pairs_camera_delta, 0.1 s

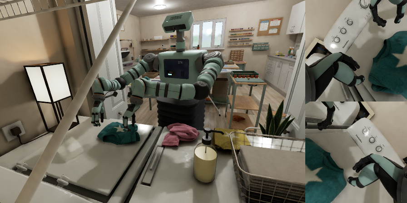R -274 110 778, 6 92 39, -19 39 -90, 24, tips 13 23 103, 17 59 105, 4 61 105. L -106 123 726, 9 91 40, 53 -38 76, 24, tips 13 -23 103, 18 -58 105, 3 -61 105. Base. Camera 470, -6 -93 -35

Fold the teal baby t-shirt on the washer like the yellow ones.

R: position x=-3 y=+16 z=+2 rotation rx=+2.4 ry=+2.4 rz=+0.5 grip=+3 thumb thumb_x=-1 thumb_y=-6 thumb_z=+1 index index_x=+0 index_y=+2 index_z=+1 middle middle_x=+0 middle_y=+0 middle_z=+1 | L: position x=-4 y=+16 z=+3 rotation rx=+1.5 ry=-0.8 rz=-0.9 grip=+7 thumb thumb_x=+0 thumb_y=+6 thumb_z=+1 index index_x=+0 index_y=-3 index_z=+0 middle middle_x=+0 middle_y=-1 middle_z=+0 | base forward=+0 left=+0 turn_left=+0.0
